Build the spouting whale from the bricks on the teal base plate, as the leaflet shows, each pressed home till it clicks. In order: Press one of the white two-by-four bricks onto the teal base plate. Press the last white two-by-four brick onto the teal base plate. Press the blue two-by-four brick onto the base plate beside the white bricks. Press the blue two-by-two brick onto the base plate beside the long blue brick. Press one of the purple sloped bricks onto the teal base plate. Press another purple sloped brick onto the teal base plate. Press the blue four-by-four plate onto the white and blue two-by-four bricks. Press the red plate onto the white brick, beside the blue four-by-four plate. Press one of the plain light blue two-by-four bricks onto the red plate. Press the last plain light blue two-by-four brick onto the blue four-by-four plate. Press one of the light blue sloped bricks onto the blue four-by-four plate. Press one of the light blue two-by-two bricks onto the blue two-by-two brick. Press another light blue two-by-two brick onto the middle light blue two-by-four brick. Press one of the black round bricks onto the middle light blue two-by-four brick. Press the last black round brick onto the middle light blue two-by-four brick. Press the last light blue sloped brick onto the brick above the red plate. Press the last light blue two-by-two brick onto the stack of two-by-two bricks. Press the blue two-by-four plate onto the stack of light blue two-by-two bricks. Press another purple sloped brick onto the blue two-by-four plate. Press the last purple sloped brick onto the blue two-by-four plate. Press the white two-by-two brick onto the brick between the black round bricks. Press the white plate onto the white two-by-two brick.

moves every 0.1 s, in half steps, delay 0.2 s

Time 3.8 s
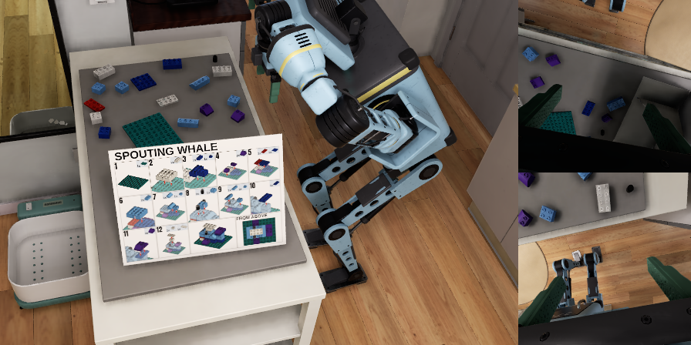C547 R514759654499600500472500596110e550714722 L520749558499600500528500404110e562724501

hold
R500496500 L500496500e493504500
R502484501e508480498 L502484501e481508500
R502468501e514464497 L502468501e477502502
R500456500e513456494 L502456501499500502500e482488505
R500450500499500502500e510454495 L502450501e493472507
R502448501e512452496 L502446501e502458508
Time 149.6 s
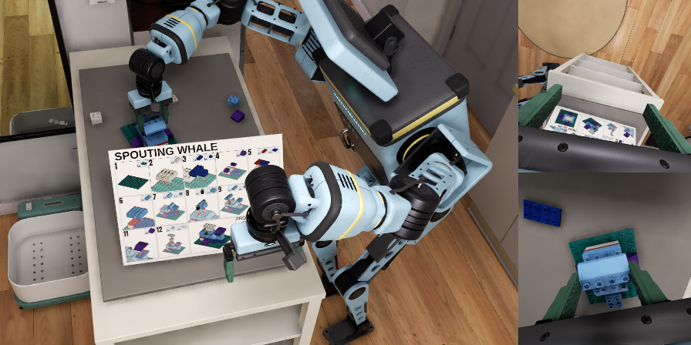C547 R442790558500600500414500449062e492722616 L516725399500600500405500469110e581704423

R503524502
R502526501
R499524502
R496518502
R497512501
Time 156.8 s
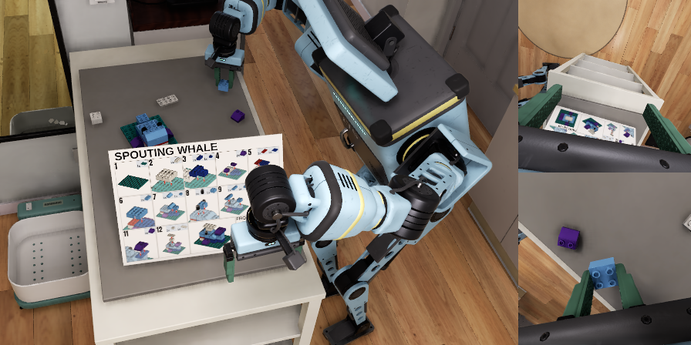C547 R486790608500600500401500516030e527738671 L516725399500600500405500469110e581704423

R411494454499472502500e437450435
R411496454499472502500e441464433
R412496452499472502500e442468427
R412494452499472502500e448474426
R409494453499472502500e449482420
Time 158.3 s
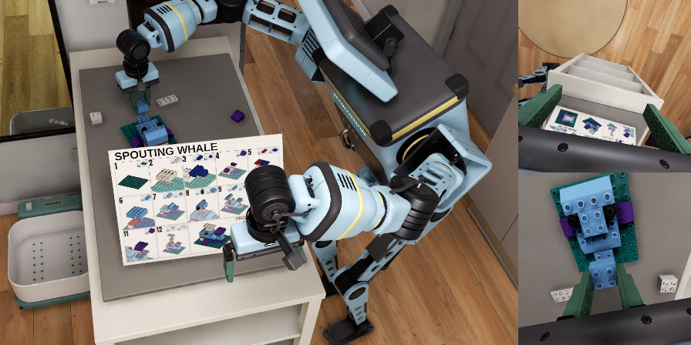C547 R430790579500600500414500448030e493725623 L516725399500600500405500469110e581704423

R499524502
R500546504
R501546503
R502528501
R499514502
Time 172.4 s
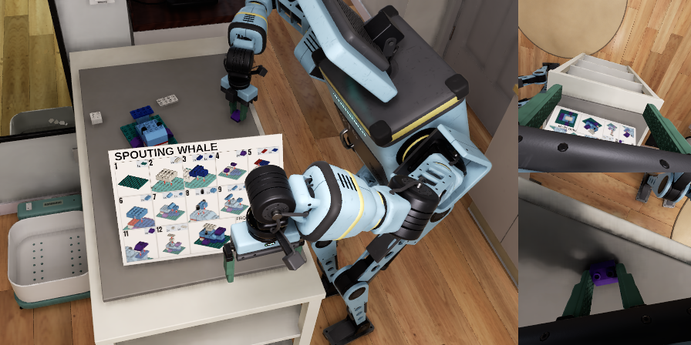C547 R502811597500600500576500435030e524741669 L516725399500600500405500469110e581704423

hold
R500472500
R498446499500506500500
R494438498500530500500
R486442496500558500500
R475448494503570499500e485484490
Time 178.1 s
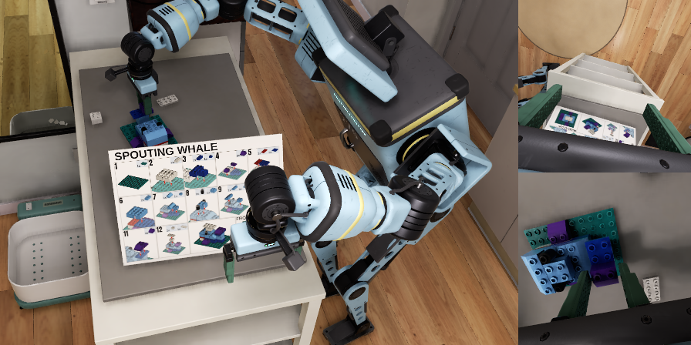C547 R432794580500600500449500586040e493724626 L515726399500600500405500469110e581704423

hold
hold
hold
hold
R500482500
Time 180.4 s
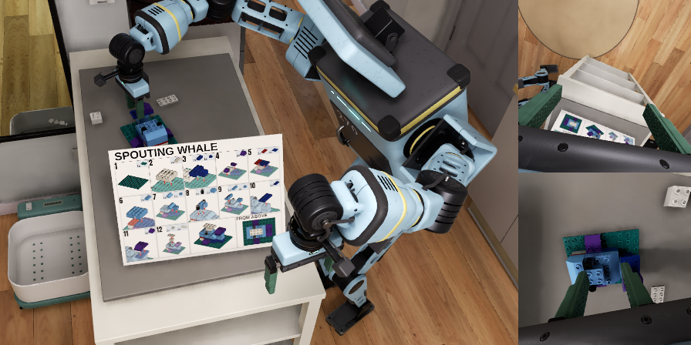C547 R428784560500600500435500576043e482721615 L541725395500600500412500453110e601704430

B492472571
B492473568
B493476560
B494480550
B495485538
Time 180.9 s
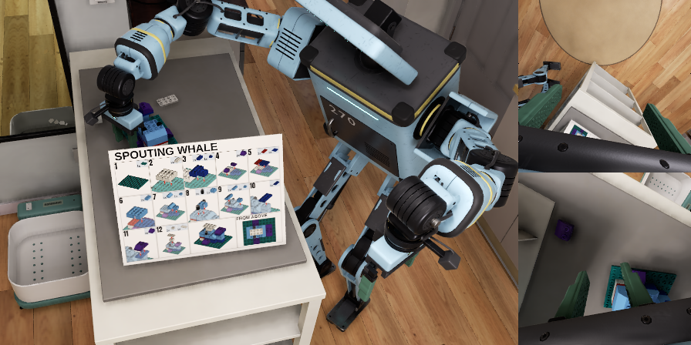C547 R428784531500600500419500558043e468721598 L576725397500600500425500434110e625704443

B497491523
hold
hold
R502504497500496500500 B500500500
R506522487500470500500
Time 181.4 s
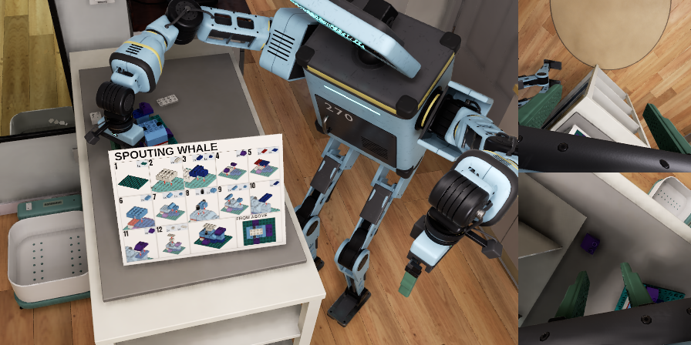C547 R430785519500600500413500550043e462721588 L591725401500600500432500427110e636704453

R511544479500442500500
R514562475500430500500
R515566474498428499500
R510560480498428499500
R505550489500432500500
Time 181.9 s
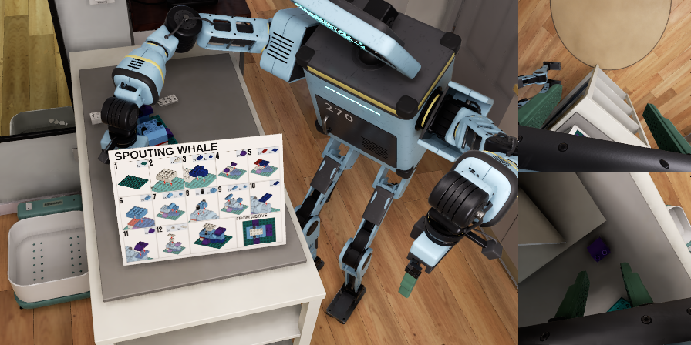C547 R432795514500600501401500510043e462725584 L591726401500600500432500427110e636704453

R502530497500458500500
hold
R500500500
hold
R500502500
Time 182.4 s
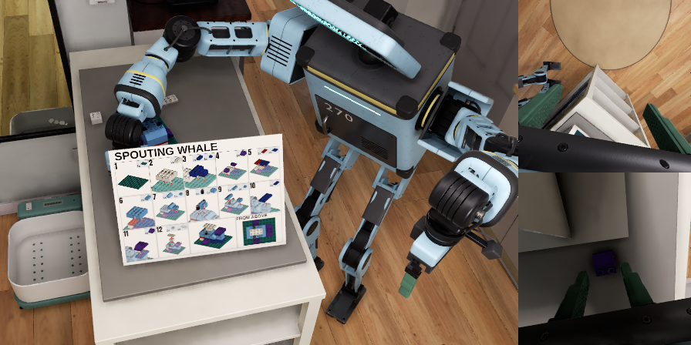C547 R433803512500600500404500472043e461730581 L591725401500600500432500427110e636704453

R500518500
R499534502
R499536502
R499528502
R500516500
hold
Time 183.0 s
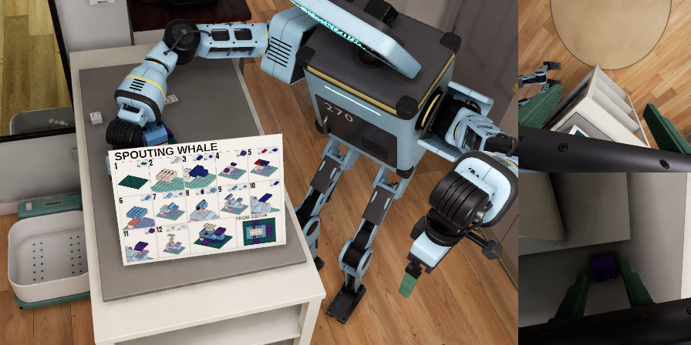C547 R433809512500600500404500472043e461733581 L591726401500600500432500427110e636704453

hold
R502500501500498500460
R502500501500498500460
R500500500500500500467
hold
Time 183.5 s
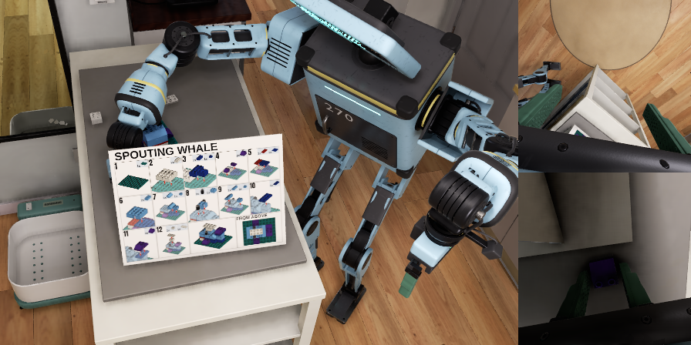C547 R433811512500600500404500471033e461734580 L591725401500600500432500427110e636704453

hold
hold
R500474500
R499446502500504500500
R499420509499520502500
R498412525500536500500
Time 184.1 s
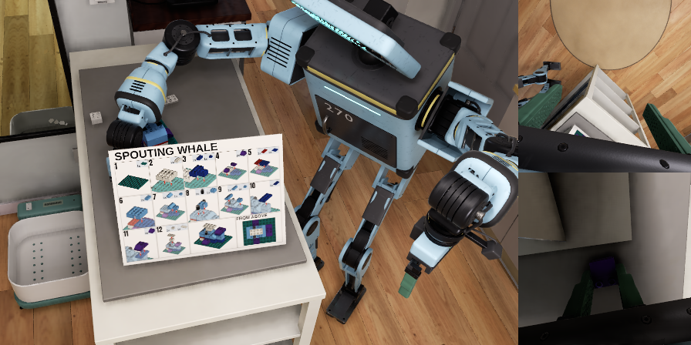C547 R433805512500600500404500472030e461731581 L591725401500600500432500427110e636704453

R494414546500544500500
R492430568500546500500
R491452587500546500500
R491472599501546498500e494500598
R490484601501546498500e498508599
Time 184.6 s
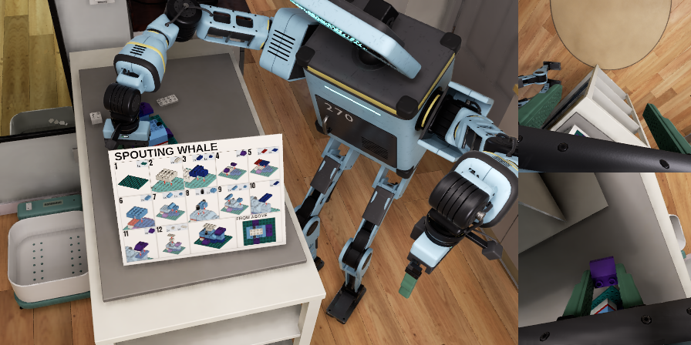C547 R432786527499600500401499511030e461721598 L591726401500600500432500427110e636704453

R489488602500546500500e504510598
R489488602500546500500e508518595
R490490603503546499500
R490490603503546499500
R490492601500546500500
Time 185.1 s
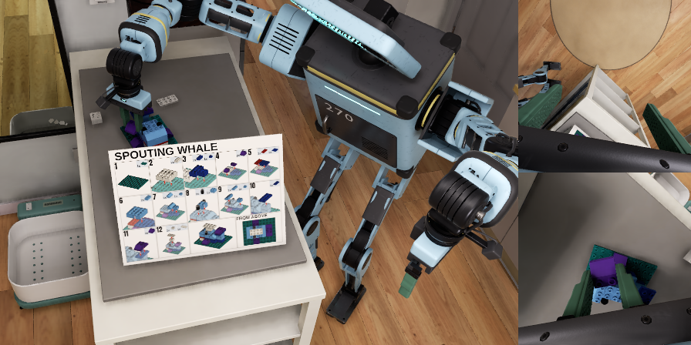C547 R429782552500600499412500548030e462724620 L591725401500600500432500427110e636704453

R491500592500546500500
R492508578503546499500
R495518552503538499500
R496526524502528501500
R498518506500516500500
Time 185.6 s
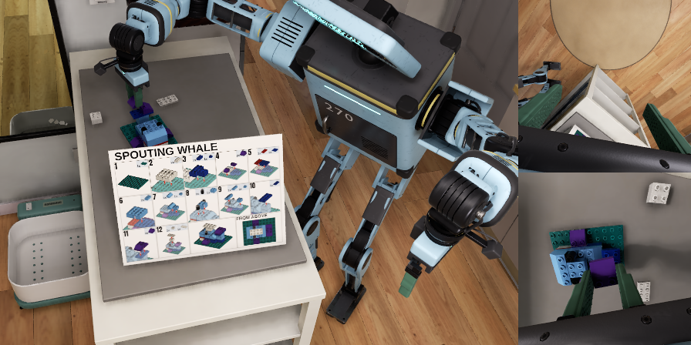C547 R427783577500600500443500582030e468737642 L591725401500600500432500427110e636704453

R500506500
R500500500500500500500
hold
R500502500
R498506499
R497514498
R498522499
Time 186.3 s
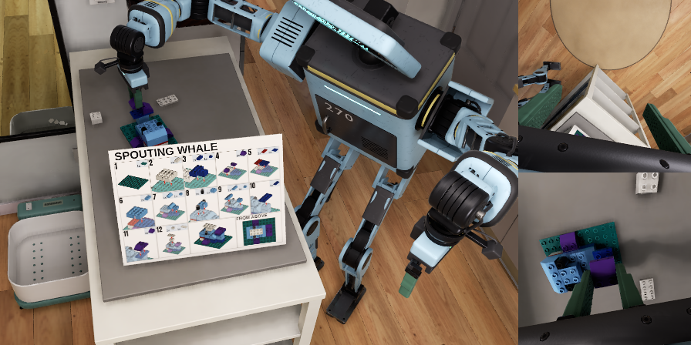C547 R427786578500600500449500586030e468738643 L591725401500600500432500427110e636704453

R500526500
R501524503
R502518504
R502512504
R502506501
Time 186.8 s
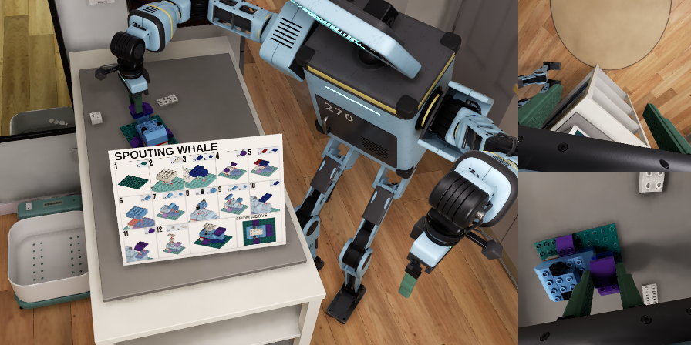C547 R427791578500600500449500586030e468739644 L591725401500600500432500427110e636704453

R502504497
R503508495
R502522497
R502534501
R501532503
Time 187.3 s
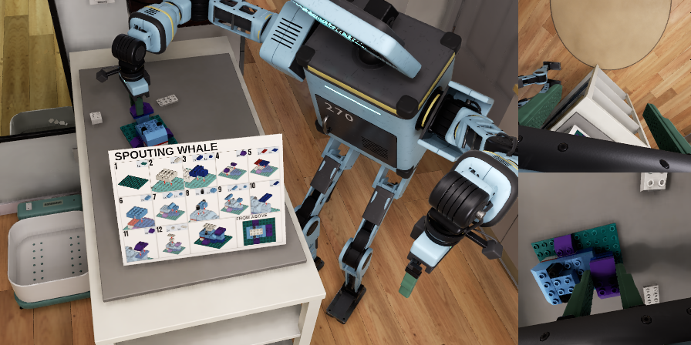C547 R427793578500600500449500586030e468739644 L591725401500600500432500427110e636704453

hold
hold
hold
R501518503
R501506503501500498510
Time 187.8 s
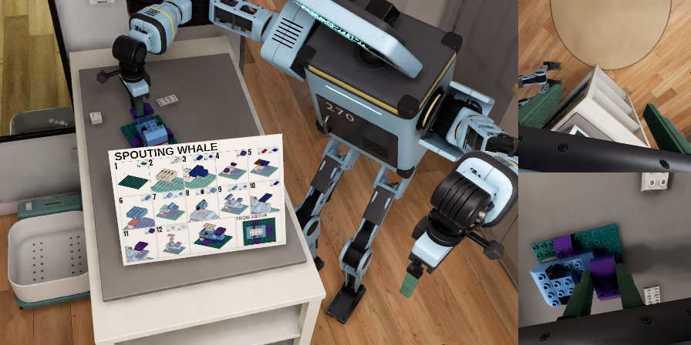C547 R427793577499600500449500586030e468739643 L592726401500600500432500427110e636704453

R499502502
R500498500
hold
hold
hold
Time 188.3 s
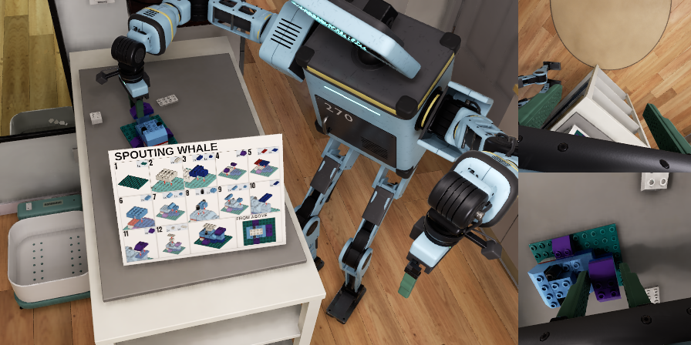C547 R427794578500600500449500586040e468739644 L591725401500600500432500427110e636704453

hold
R497476501
R492456502
R464460508500504500500
R434480514500508500503
